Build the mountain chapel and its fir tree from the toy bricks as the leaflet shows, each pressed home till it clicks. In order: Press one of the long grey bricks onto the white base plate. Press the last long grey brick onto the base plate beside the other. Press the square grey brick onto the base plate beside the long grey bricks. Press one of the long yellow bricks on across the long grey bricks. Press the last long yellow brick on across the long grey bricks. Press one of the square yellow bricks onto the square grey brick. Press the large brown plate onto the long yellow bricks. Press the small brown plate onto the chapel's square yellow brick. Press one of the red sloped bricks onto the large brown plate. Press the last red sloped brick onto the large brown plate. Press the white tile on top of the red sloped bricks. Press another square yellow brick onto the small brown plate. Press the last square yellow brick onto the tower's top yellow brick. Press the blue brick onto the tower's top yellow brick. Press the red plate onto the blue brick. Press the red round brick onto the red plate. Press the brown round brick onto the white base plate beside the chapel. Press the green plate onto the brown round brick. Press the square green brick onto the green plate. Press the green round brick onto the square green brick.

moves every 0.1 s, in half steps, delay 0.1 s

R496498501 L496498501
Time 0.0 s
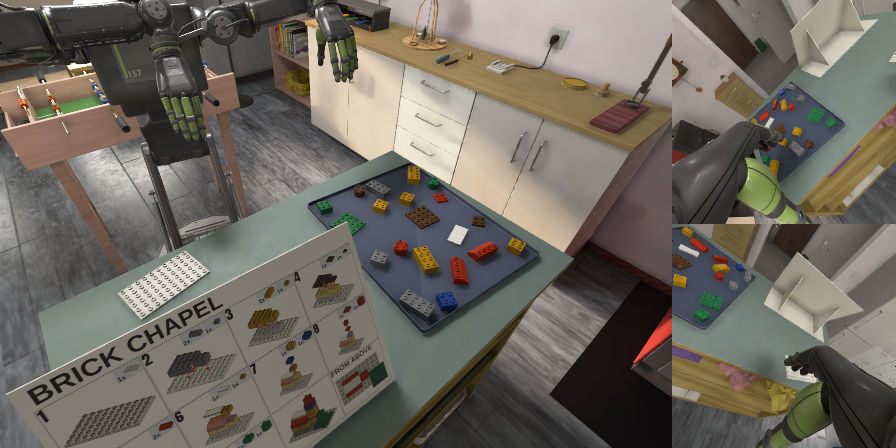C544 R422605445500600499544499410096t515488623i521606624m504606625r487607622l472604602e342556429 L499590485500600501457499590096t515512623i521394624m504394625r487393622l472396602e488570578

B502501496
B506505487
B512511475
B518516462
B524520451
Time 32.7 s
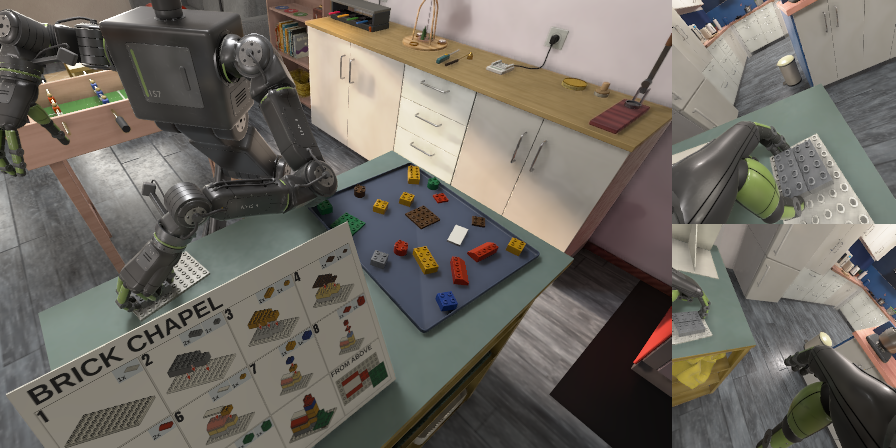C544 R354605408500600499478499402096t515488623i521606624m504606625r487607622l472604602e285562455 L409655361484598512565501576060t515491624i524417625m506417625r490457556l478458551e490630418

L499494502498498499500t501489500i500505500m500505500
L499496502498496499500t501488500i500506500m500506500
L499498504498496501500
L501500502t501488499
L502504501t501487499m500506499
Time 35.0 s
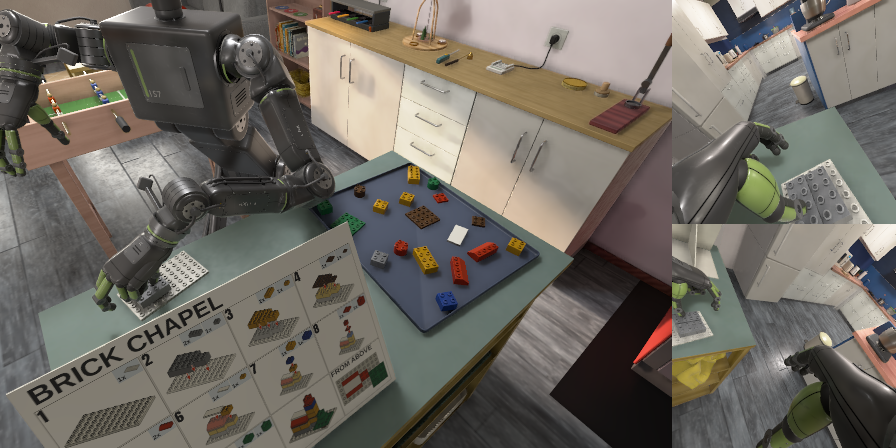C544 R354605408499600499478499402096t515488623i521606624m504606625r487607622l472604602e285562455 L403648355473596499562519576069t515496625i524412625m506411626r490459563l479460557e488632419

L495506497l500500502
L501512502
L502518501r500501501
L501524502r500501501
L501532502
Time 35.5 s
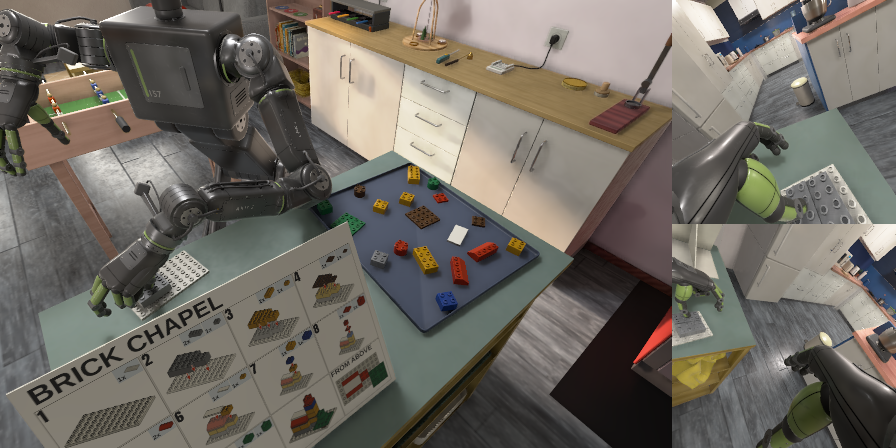C544 R354605408499600499478499402096t515488623i521606624m504606625r487607622l472604602e285561455 L402650353472596499562520576068t516495624i524412625m506411626r490459565l478461559e487632418

L501538502t498501500r500500501
hold
hold
L499512504t497501500
L499494504t496501501
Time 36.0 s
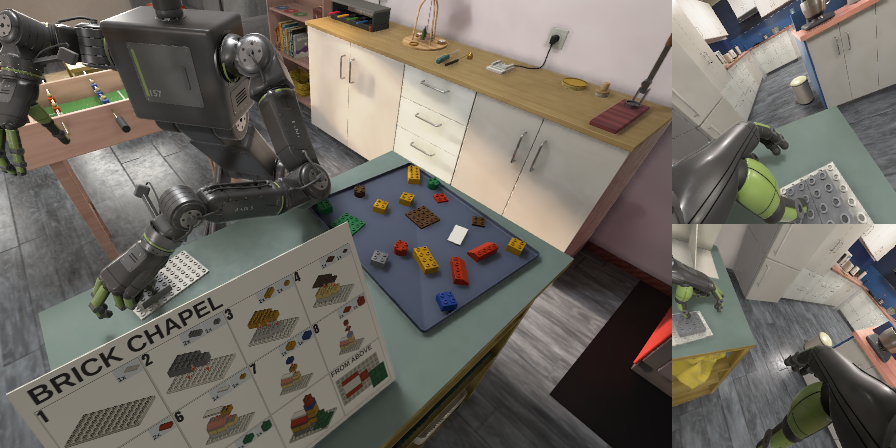C544 R354605408500600499478499402096t515488623i521606624m504606625r487607622l472604602e285562455 L402651353473596500562518576068t517494624i524412625m506411626r490460566l478460559e486632418

L502486506t497503500
L507484510
L514490519t501500500
L516496520
L512504513
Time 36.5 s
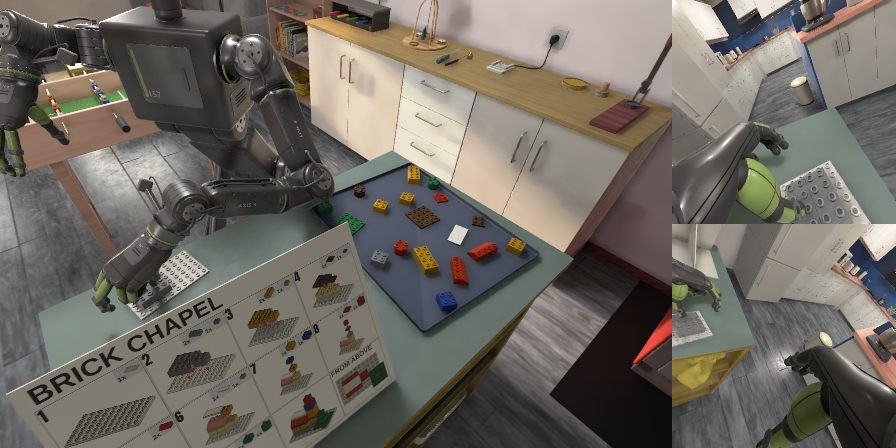C544 R354605408499600499478499402096t515488623i521606624m504606625r487607622l472604602e285562455 L404649356472596499562519576070t514496624i524412625m506411626r490460566l478460559e488632419

L504512505t501499500
L500518500
L501526502
L499534502
L499534502
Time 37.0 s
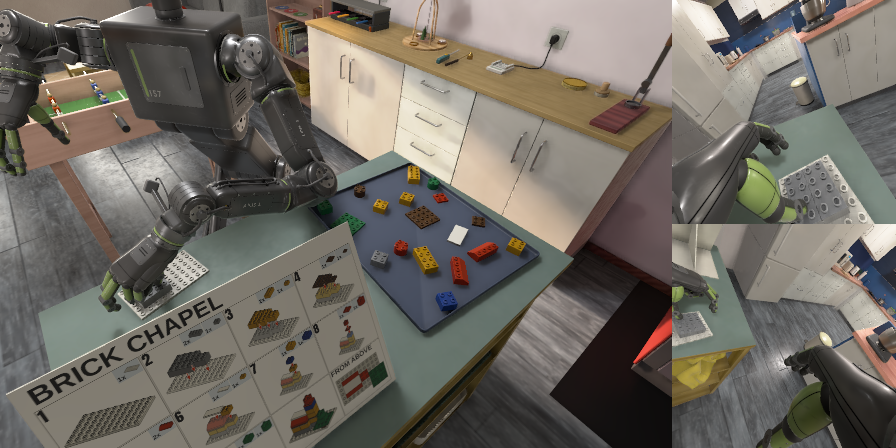C544 R354605408499600499478499402096t515488623i521606624m504606625r487607622l472604602e285562455 L405650357472596499562519576069t516496624i524411625m506411626r490460566l478460559e490633421

L499536502
Lt498499500
hold
hold
L499514504t497499501
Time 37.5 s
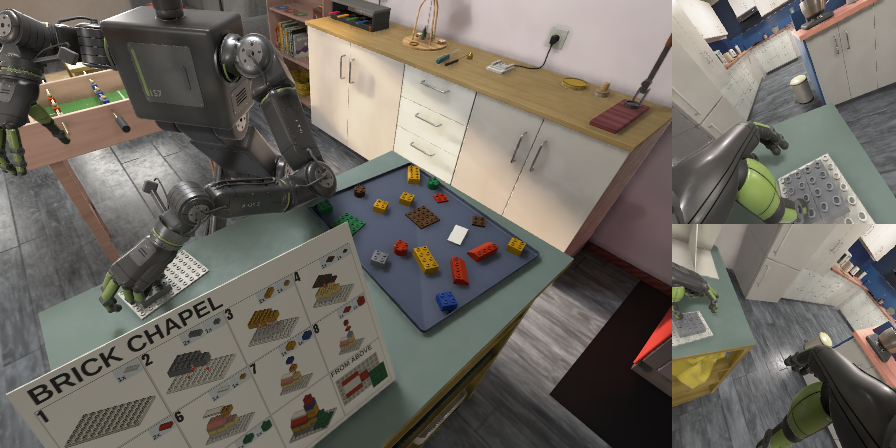C544 R354605408499600499478499402096t515488623i521606624m504606625r487607622l472604602e285562455 L405651357473596500562518576069t516495624i524411625m506411626r490460566l478460559e489633420

L499494504
L498468501t497501501
L503448503497498503500t499494500i500506500m500506500
L530446512498486501500t501490500i500512500m500512500
L562454520498474499500m500512500
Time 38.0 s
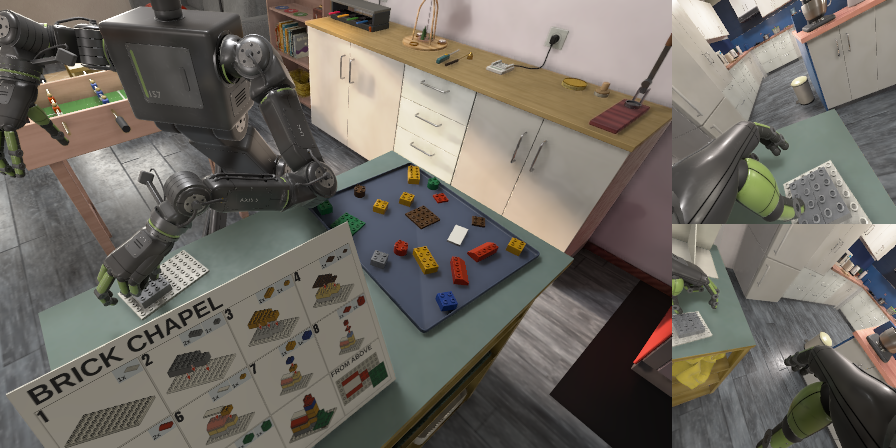C544 R354605407500600499478499402096t515488623i521606624m504606625r487607622l472604602e285562455 L406644357473596499561518577063t513492625i524414626m506414626r490460566l478460559e490631419

L579472524499468496500t501492500i500505500m500506500
L584486524500464494500t501498500i500503500m500503500
L583496522502462493500t500498500i500502500
L583498522503462495500t500499499m500503499
L585500522503464495500t501491498i499505499m500505498r500500498l501500499
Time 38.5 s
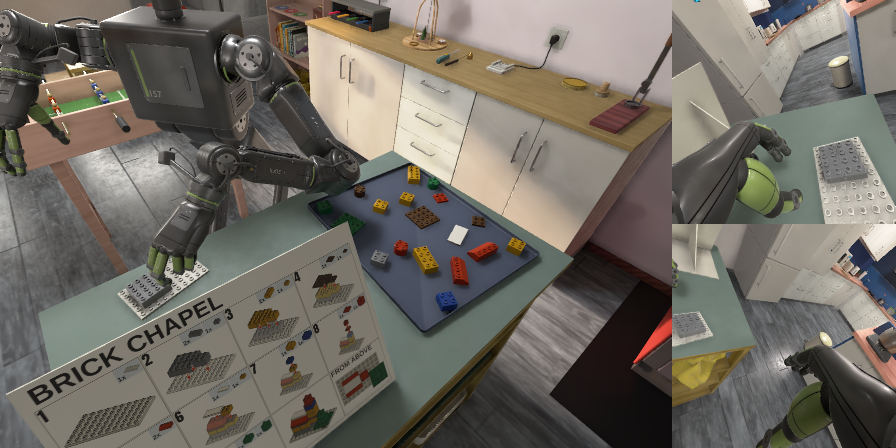C544 R354605408499600499478499402096t515488623i521606624m504606625r487607622l472604602e285562455 L428639362479597491533516593044t515483625i524424626m506424626r490460566l478460559e503628427

L585500522505464495500t500499500i500501500m500500499r500501500l501500500
L583502522505464495500m500499500r500500501
L583502522505464495500r500500501
L583500522505464495500i500499500
L583500522505462495500
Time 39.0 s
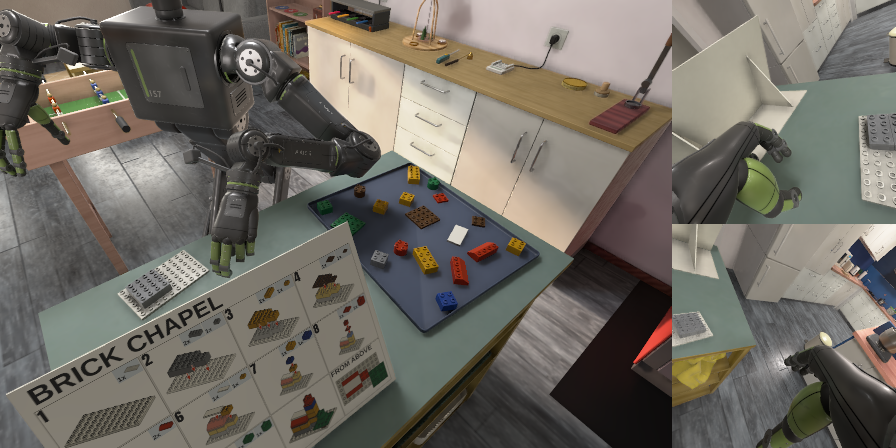C544 R354605408500600499478499402096t515488623i521606624m504606625r487607622l472604602e285562455 L452640368487598488500512599041t515482625i524425625m506425625r490460566l479460559e516623439

L583502522505462496500
L583502522505464496500
L583502522505464495500
L583500522505464496500
L583500522505464496500
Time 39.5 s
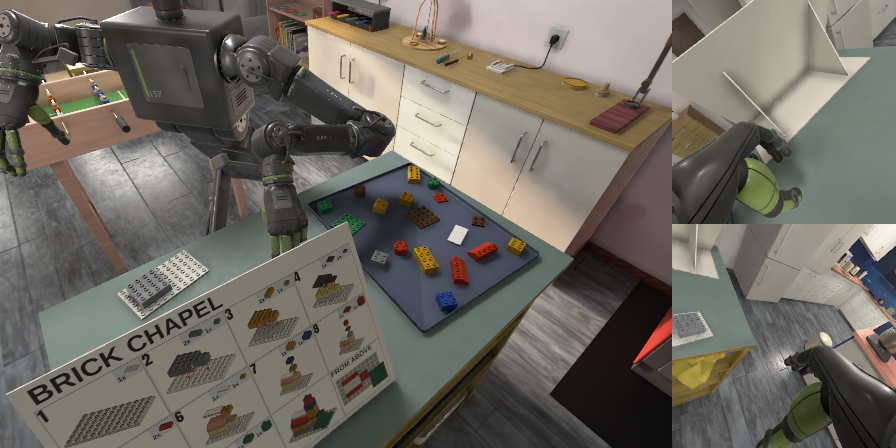C544 R354605408500600499478499402096t515488623i521606624m504606625r487607622l472604602e285562455 L476640373494599489465508593042t515482625i524425625m506425625r490460566l479460559e525616450

L583502522505464496500
L585502522506462498500
L585502522506462498500
L585504522506464498500
L583504522508464498500
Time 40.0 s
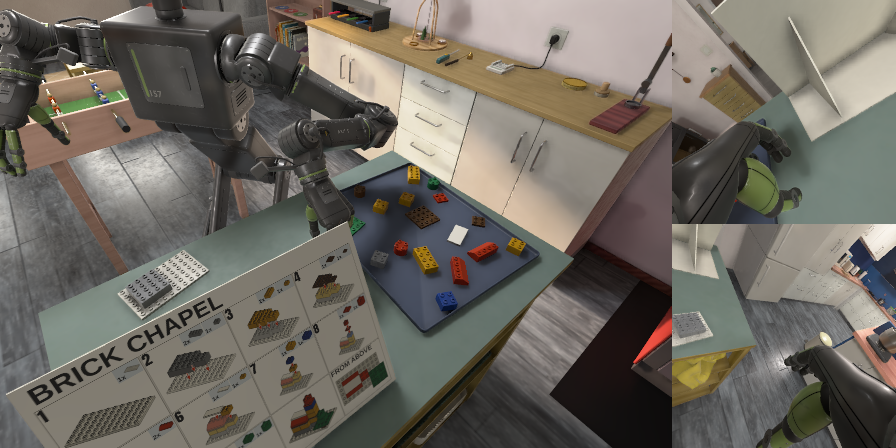C544 R354605408499600499478499402096t515488623i521606624m504606625r487607622l472604602e285562455 L500641379498600493435504576042t515482625i524425625m506425625r490460566l479460559e528615460

L583506521508464498500e502504520
L580508519506464498500e501504518
L576514520504466499500e497508518
L569520518504470501500
L551528513504478501500
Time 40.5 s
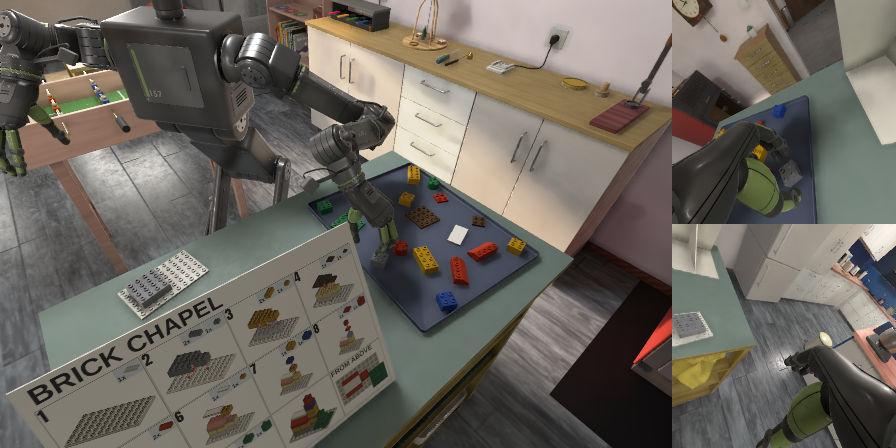C544 R354605408499600499478499402096t515488623i521606624m504606625r487607622l472604602e285562455 L522645384500600498414501551042t515482625i524425625m506425625r490460566l479460559e527618466

L529532508502486499500
L512520505
L503506503
L499498502
hold
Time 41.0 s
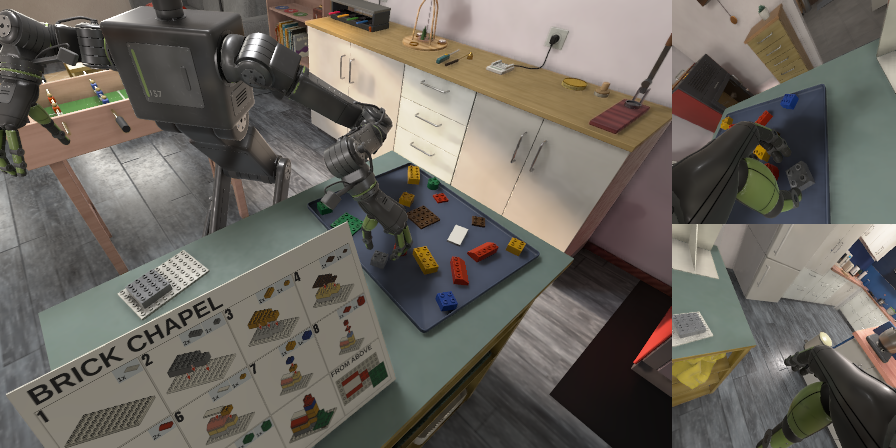C544 R354605408499600499478499402096t515488623i521606624m504606625r487607622l472604602e285562455 L528651386500600500410500543042t515482625i524425625m506425625r490460566l479460559e526621469

hold
hold
L496496501
L496496499
hold
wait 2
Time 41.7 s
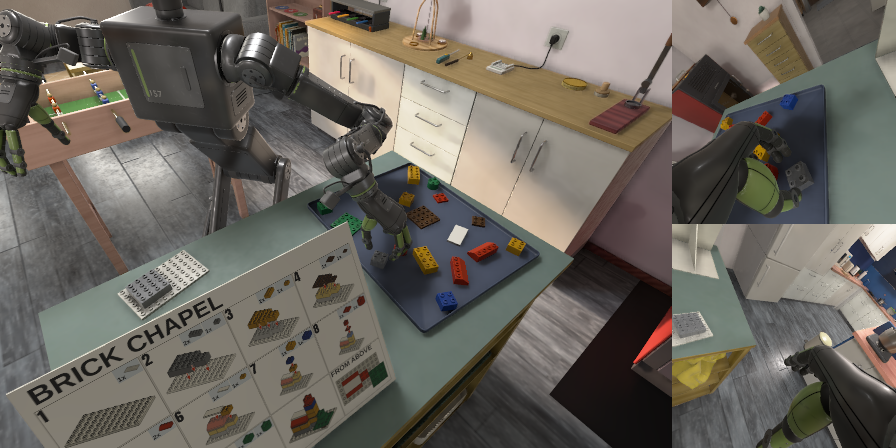C544 R354605408499600499478499402096t515488623i521606624m504606625r487607622l472604602e285562455 L528650385500600500410500543042t515482625i524425625m506425625r490460566l479460559e526621468

L499508504
L497520505
L497524505
L499522502t500494500i500505500m500504501
L498514501
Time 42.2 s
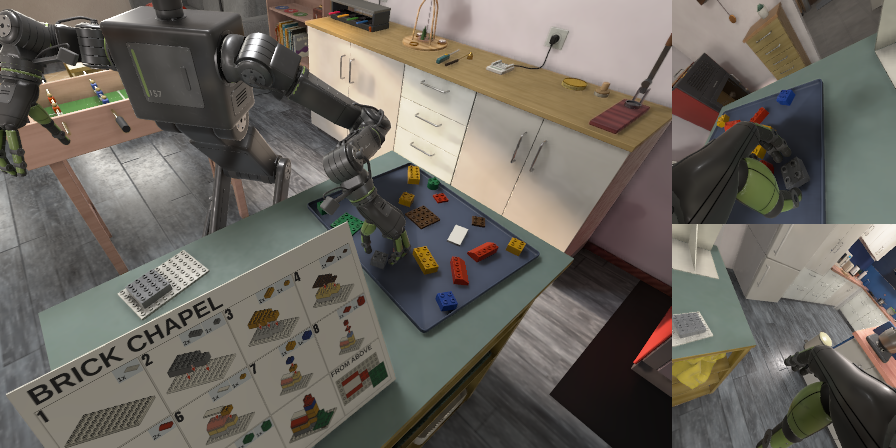C544 R354605408499600499478499402096t515488623i521606624m504606625r487607622l472604602e285562455 L528655386500600500410500543042t515482625i524425625m506425625r490460566l479460559e525622470

L498504501t500494500i500505500m500505500
Lt500495500i500505500m500506500
Lt500495499i500503500m500503499
Lt501482495i499508498m500508497r500500498l500500498
Lt503471490i498513496m499513495r500500497
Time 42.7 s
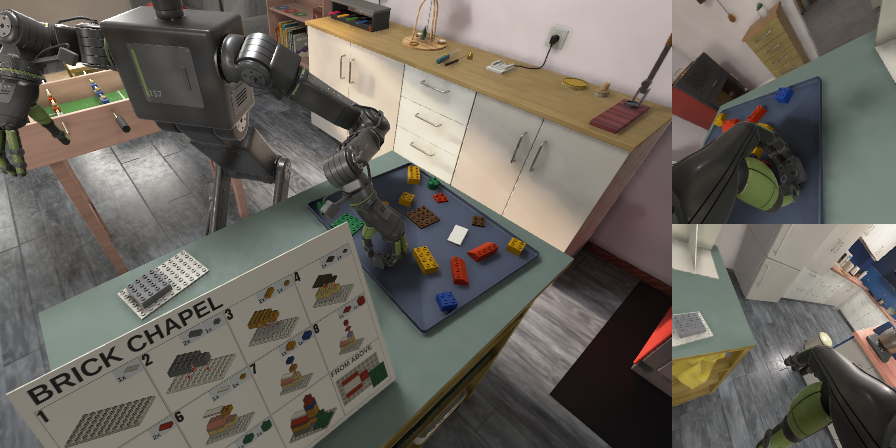C544 R354605408499600499478499402096t515488623i521606624m504606625r487607622l472604602e285562455 L528656386500600500410500543029t515475625i524431626m506431626r490460566l479460559e525623470

Lt503474491m499512495l500500497
Lt502476492r500500497
L499494502t502479493i499512497m500511496r500500497l501500498
L499472502t502480494i499511497l501499498e509486493
L493448498t502482494m500510497r500500497l501499498
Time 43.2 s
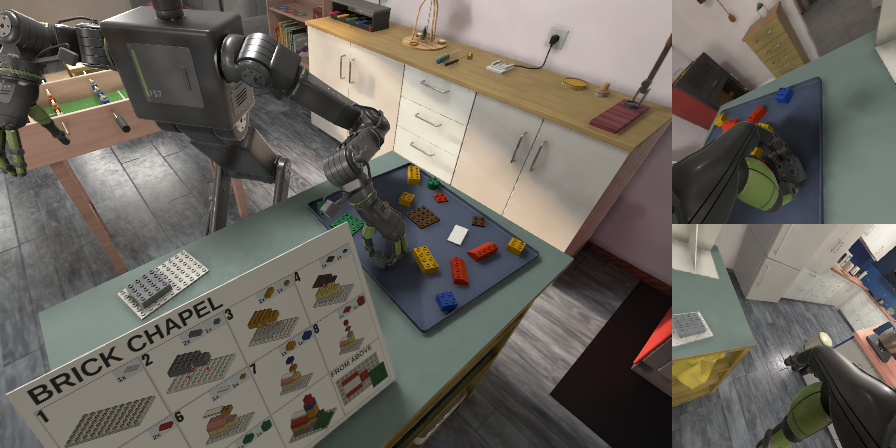C544 R354605408499600499478499402096t515488623i521606624m504606625r487607622l472604602e285562455 L528656386500600500410500543026t515473624i523432625m506432625r490460562l479460556e525623470

L464444483t501483495i499509497m500509497l500500498
L435452468500504500500t501484496i500509498m500508498r500500497l500500498
L416468459502506499500l500500498
L409484457502506499500t501483495r500499498l500499498e502460418
L409492457500506500500e490474418
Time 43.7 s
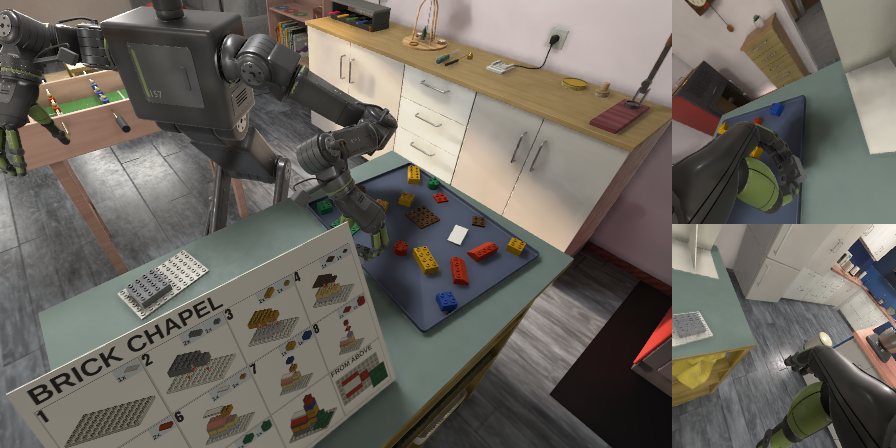C544 R354605408499600499478499402096t515488623i521606624m504606625r487607622l472604602e285562455 L513644379500600500411500546027t515474624i524432625m506432625r490460558l479460553e527616457

L409496457t501485496i499507498e469508419
L406498460499504502500t501486496m499507497r499499499l500499499e457522419
L402496461499508502500t502487497e457506421
L402496467501508502500r499499499e468476422
L402496476501506502500t502484496m500508498r500498499e472452423
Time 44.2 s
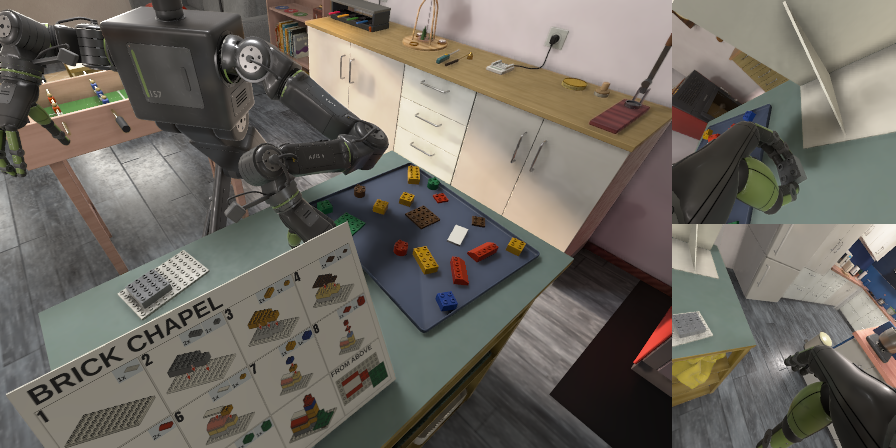C544 R354605408499600499478499402096t515488623i521606624m504606625r487607622l472604602e285562455 L488644367500600500414500550027t515474624i524432625m506432625r490459557l478458551e519615435

L400498484498506501500t501482495i499508498e467450426
L396498492498506501500e459450426
L394498499501508502500m500508497e449450427
L393496505501508502500t502483496e441452431
L392496514501506502500e434456435
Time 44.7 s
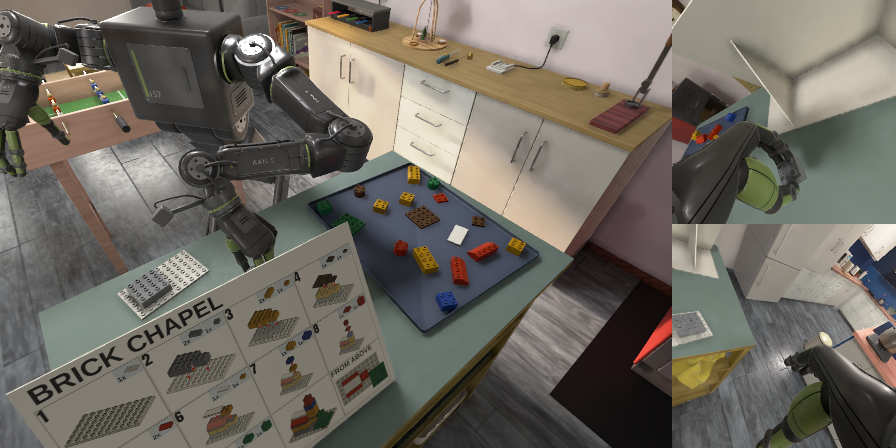C544 R354605408499600499478499402096t515488623i521606624m504606625r487607622l472604602e285562455 L460644364500600500417500555027t515474624i524432625m507432625r490457556l478458551e508602414

L394498521500506500500t502484496i499507498m499507497e428462441
L395498527500506500500t501485496m499507498e421466447
L397498531501506502500e414470453
L398502530502506501500e416466459
L404506529502506501500e409462465
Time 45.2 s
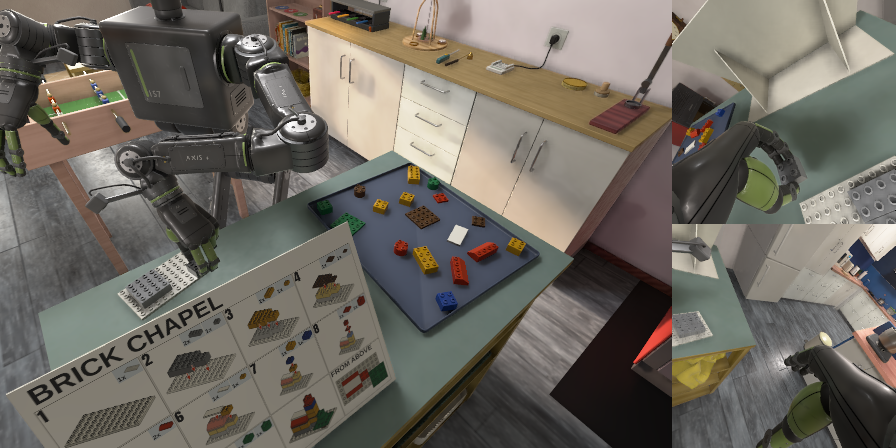C544 R354605408499600499478499402096t515488623i521606624m504606625r487607622l472604602e285561455 L431644370500600500420500560027t515474624i524432625m506432625r490457556l478458551e488592399

L420514525500506500500e420462475
L439526519e433470483
L462532513e452480491
L485532506501502502500e476492496
L501524502
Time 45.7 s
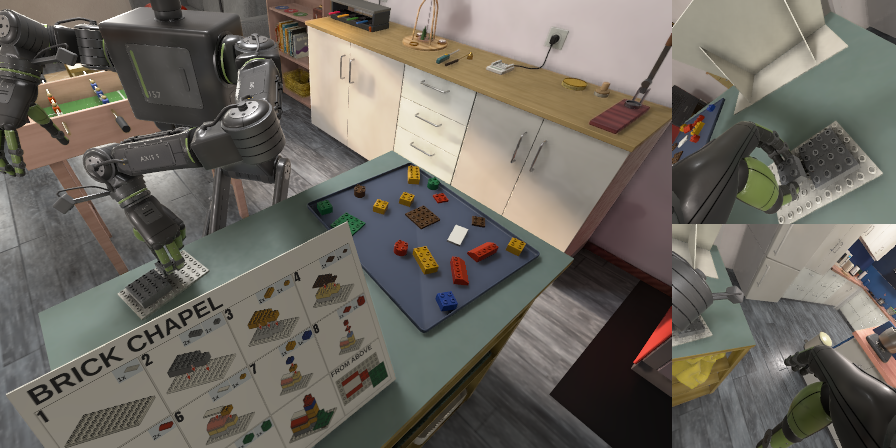C544 R353605408500600499478499402096t515488623i521606624m504606625r487607622l472604602e285562455 L413650375501600500422500562027t515474624i524432625m506432625r490457556l478458551e467583392

hold
L502502501
L501498502
hold
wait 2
L505498503
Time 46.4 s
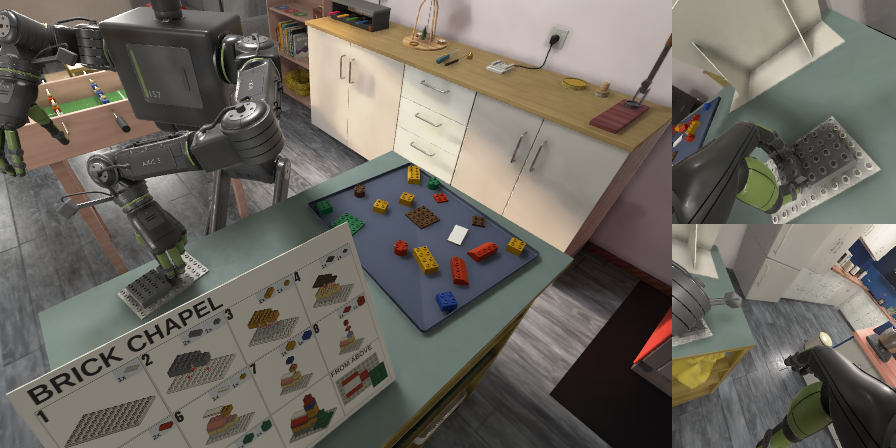C544 R353605408500600499478499402096t515488623i521606624m504606625r487607622l472604602e285562455 L414653375500600500422500563027t515474624i524432625m506432625r490457556l478458551e467584392

hold
hold
hold
L501502498499500498500
L501504496
L501504498499500498500
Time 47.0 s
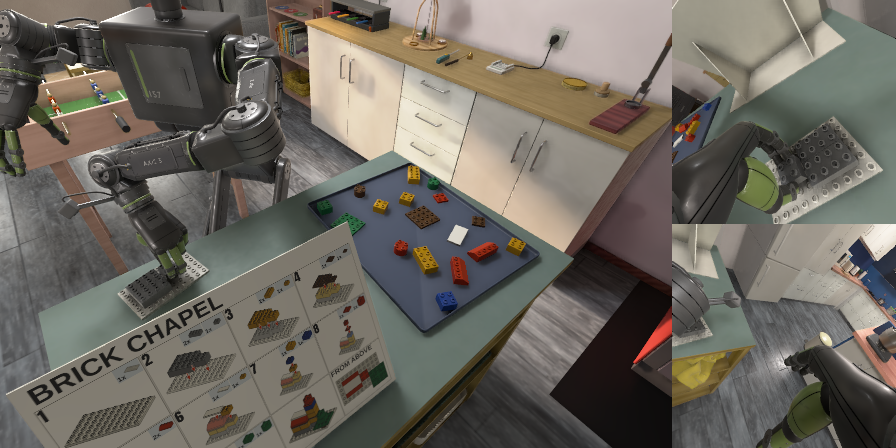C544 R354605408500600499478499402096t515488623i521606624m504606625r487607622l472604602e285562455 L414653375500600500422500563027t515474624i524432625m506432625r490457556l478458551e467584392

L502502499
L502504501
L501506502
L501510502
L501514502t502482495i499509498m500509497
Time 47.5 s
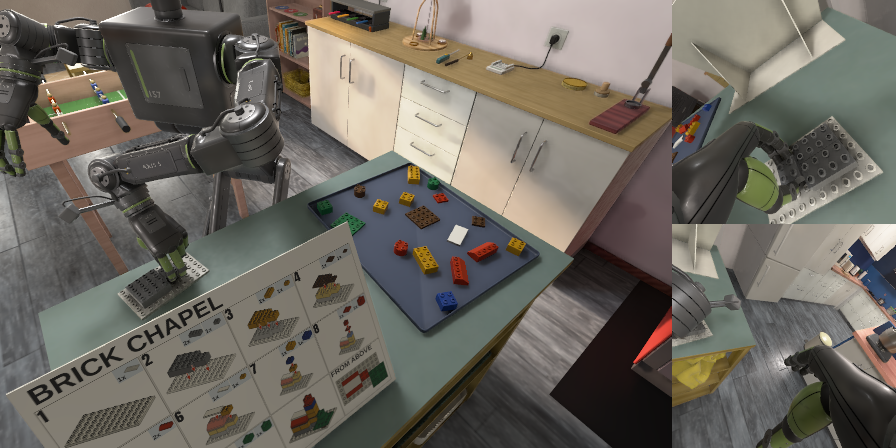C544 R354605408500600499478499402096t515488623i521606624m504606625r487607622l472604602e285562455 L414655374501600500422501563027t515474624i524432625m506432625r490457556l478458551e466585392

L502520501t503470489i498515496m500514494r500500501l500501501
L502524501t505463484i497519494m500518492
L502520501t505463484
L502520501t505463484i498519494r500500499l500499500
hold
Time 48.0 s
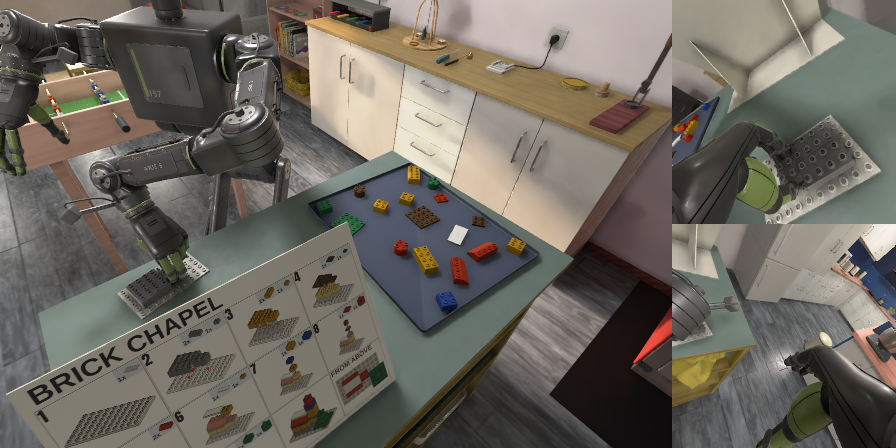C544 R353605408500600499478499402096t515488623i521606624m504606625r487607622l472604602e285562455 L414656374501600499422501563025t514473624i523433625m507432625r490457557l478459552e466586392

hold
L502510501t503471490i498514496m498514495
L502500501t501490498i499505499m499505499
L502498501t500501500i500499500m500499500
L501492502t500503500i500497500m501497500
L501472504t500504500i500495500m501495500e498472499
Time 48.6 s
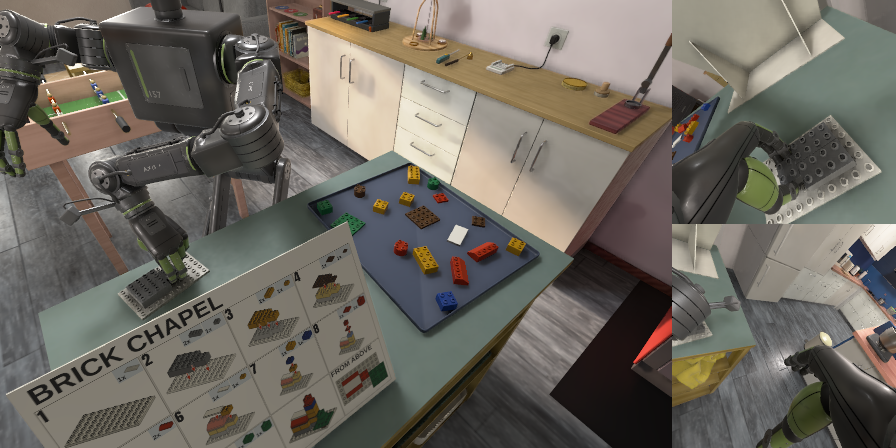C544 R353605407500600499478499402096t515488623i521606624m504606625r487607622l472604602e285562455 L414656374501600500422501563027t515474624i523432625m507432625r490457556l478458551e466586392

L507452504500502500500t500500499i500499500m500499500e504446501
L535448507500514500500t500506500i500495500m500496500r500501502l500501501e541444507
L568456512500526500500i500497500r500503503l501502505e584456518
L589470515500534500500m499497500r500502506l500502503e612470531
L597486514500538500500m499498500r500501504l501502505e623482545
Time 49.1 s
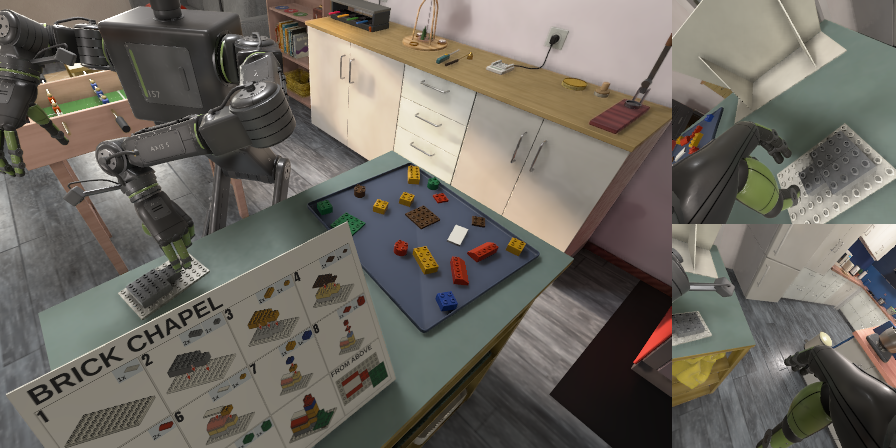C544 R353605408500600499478499402096t515488623i521606624m504606625r487607622l472604602e285561455 L421646375501600500429501571039t515480624i524426625m507426625r490458558l478459553e475575394

L597494514500538500500r500500503l501501504e622488557
L594496515500536500500r500500502l501501504
L594496515500536500500i500499500r500500502
L594498517500538500500r500500502
L593498520500538500500r500500502
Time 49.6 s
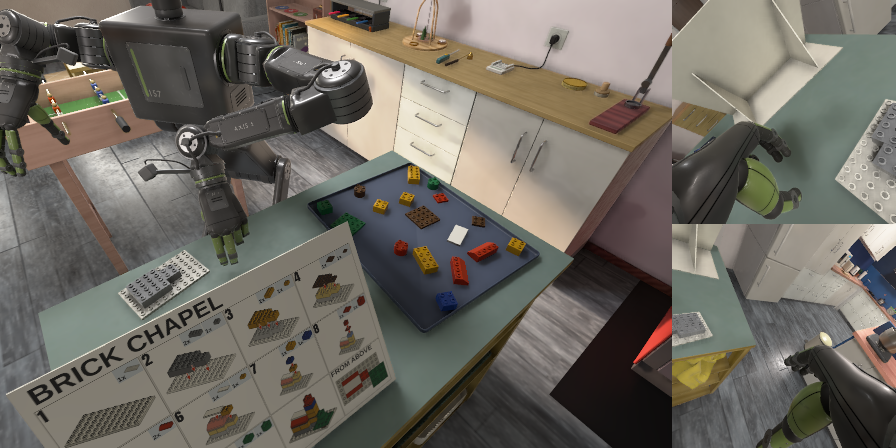C544 R354605408500600499478499402096t515488623i521606624m504606625r487607622l472604602e285561455 L448644379501600500458501591042t514482624i524425625m506424625r490460563l479461559e509572412

L591498522498536501500r500500502
L590498525498536501500r500500502
L588498525499538498500
L589498527499538498500
L587498530499538498500
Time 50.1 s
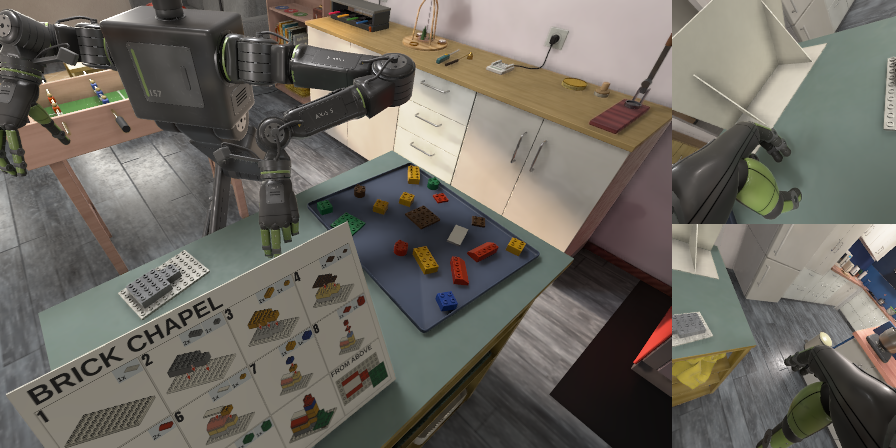C544 R354605408499600499478499402096t515488623i521606624m504606625r487607622l472604602e285561455 L472644384500600500493500600043t514482624i524424625m506424625r490460566l479461559e534583451

L584498535499538498500
L583500537499538498500
L579498538499538498500e488508593
L578498541499538498500e486504577
L574498544499538498500e485506564
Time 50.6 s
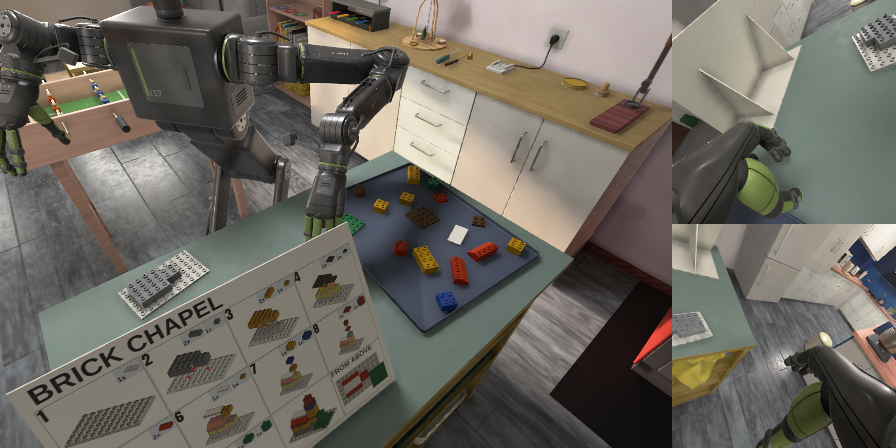C544 R354605408499600499478499402096t515488623i521606624m504606625r487607622l472604602e285562455 L496644393500600499528501596043t514482624i524424625m506424625r490460566l479461559e535589485

L572500549501538498500e485510550
L568498552502538499500e485516544
L565498555500538500500
L564500559500540500500
L561500562501540498500
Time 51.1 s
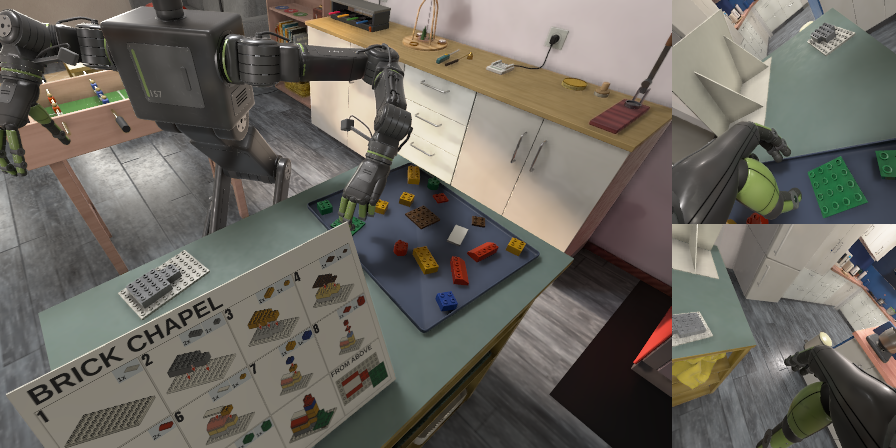C544 R354605408499600499478499402096t515488623i521606624m504606625r487607622l472604602e285562455 L516644406500600499559501580043t514482624i524424625m506424625r490460566l479461559e531592499

L558498565501538498500
L557498569501538498500e493508512
L554500574502538499500
L551500577502538499500
L549500580501538498500
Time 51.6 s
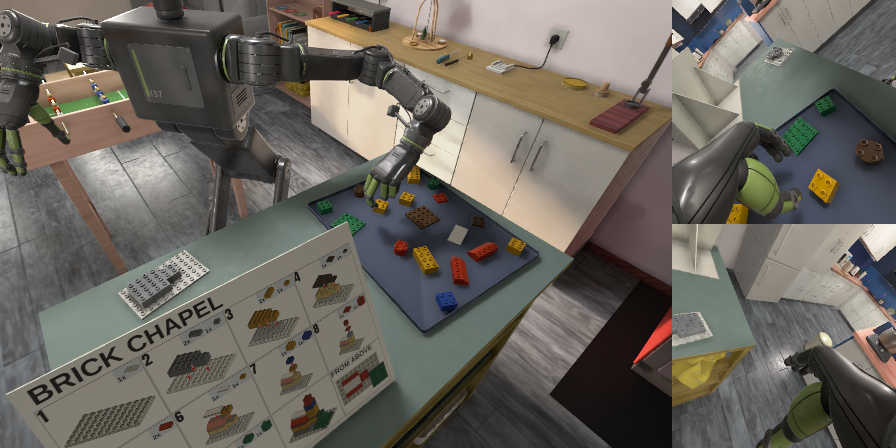C544 R354605408499600499478499402096t515488623i521606624m504606625r487607622l472604602e285562455 L532644425499600499584501554043t514482624i524424625m506424625r490460566l479461559e528594504

L550500582501540498500
L550500582501540498500
L549500580501538498500e503464503
L549502580503538497500e508440498
L547504578504538499500e511432489
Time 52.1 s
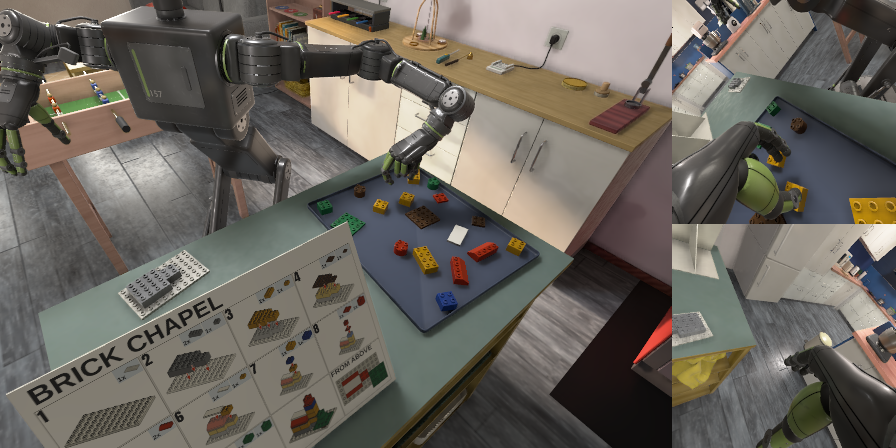C544 R354605408499600499478499402096t515488623i521606624m504606625r487607622l472604602e285562455 L547644447499600498598501521043t514482624i524424625m506424625r490460566l479461559e528590507

L546506574502536499500e510440483
L542512567501532498500e506464486
L530520550501524498500e504492491
L519526532501516498500
L509518516502510499500
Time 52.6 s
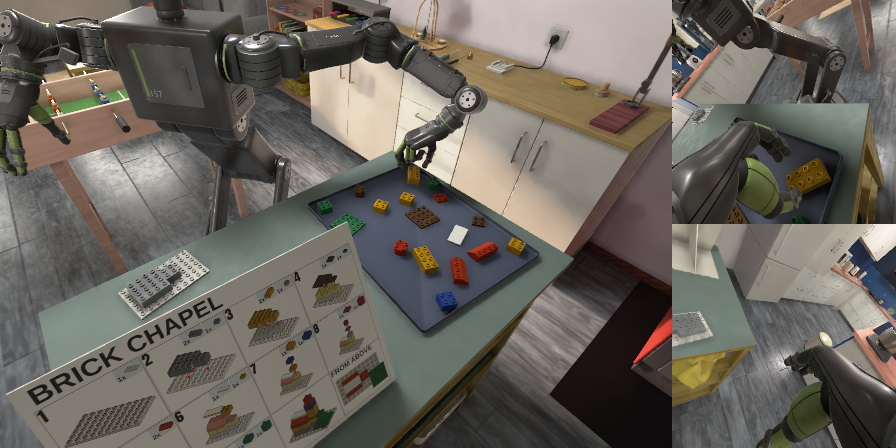C544 R354605408499600499478499402096t515488623i521606624m504606625r487607622l472604602e285562455 L559648466500600500600500491043t515482624i524424625m506424625r490460566l479461559e529578504

L501504504500504500500
hold
hold
hold
hold
